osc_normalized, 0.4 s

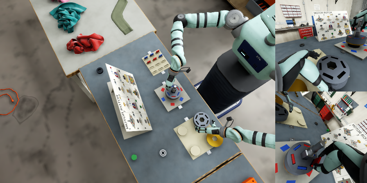R 570 -127 112, 1 0 -100, 86 50 0, 12, tips 13 21 104, 12 55 106, 5 37 53. L 499 179 48, -11 -63 -77, -98 17 0, 81, tips 13 19 99, 18 -98 99, 3 -98 100. Base. Camera 930 186 1279, -14 -31 -94, -86 50 -4

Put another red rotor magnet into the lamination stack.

[0.004, 0.002, -0.065, -0.004, -0.013, 0.014, 1.00, 0.000, 0.000, 0.000, 0.000, 0.000, 0.000, 0.000, 0.000, 0.000, 0.000, 0.000, 0.000, 0.000, 0.000, 0.000, -1.00, 0.000, 0.000, 0.000, 0.000, 0.000, 0.000, 0.000, 0.000, 0.000, 0.000, 0.000, 0.000]
